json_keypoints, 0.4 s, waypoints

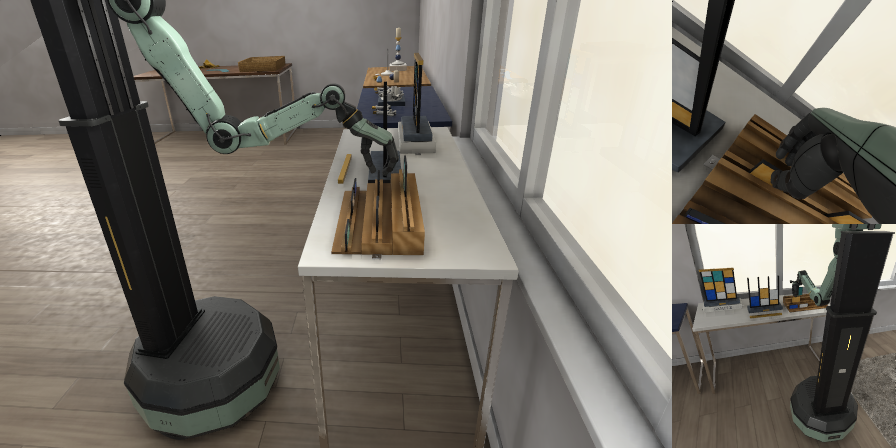R 694 153 924, 4 0 -100, 100 7 4, 20, tips 20 37 149, 28 76 150, 5 75 150, -17 77 145. Base. Camera 876 -1089 1381, -23 86 -46, 97 23 -5
{"arm": {"points": [689.2, 153.1, 1043.6, 674.0, 152.0, 923.0, 713.4, 154.8, 924.5], "thumb": [19.7, 36.9, 148.5], "index": [27.6, 75.7, 150.0], "middle": [5.3, 75.3, 149.6], "ring": [-16.5, 76.8, 144.9]}, "base": [0.0, 0.0, 0.000]}

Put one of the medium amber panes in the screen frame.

{"arm": {"points": [689.5, 153.1, 1020.7, 679.5, 152.5, 900.2, 708.8, 154.6, 901.3], "thumb": [19.7, 41.0, 148.5], "index": [27.6, 69.4, 150.0], "middle": [5.3, 70.3, 149.6], "ring": [-16.5, 70.5, 145.5]}}
